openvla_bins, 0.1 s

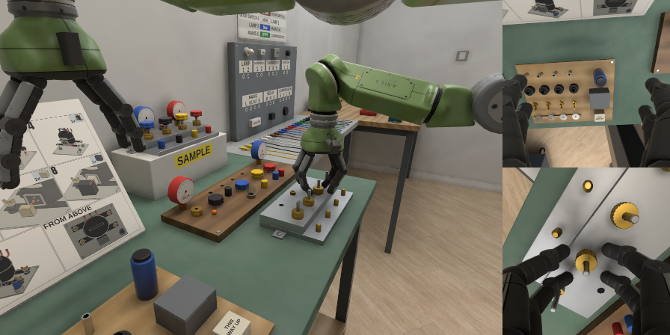R 162 45 705, 0 94 35, -99 5 -12, 34, tips 18 -25 146, 18 25 147, -18 25 147, -18 -24 146. L -214 -16 357, 0 94 35, 59 -29 76, 126, tips 18 74 147, 18 -74 147, -18 -74 147, -18 74 147. Base. Camera 323, 0 -94 -35

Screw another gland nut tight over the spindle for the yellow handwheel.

127 128 128 128 88 113 70 128 128 128 128 128 128 128 128 128 128 128 128 128 128 128 128 128 128 255 128 128 128 128 128 128 128 128 128 128 128 128 128 128 128
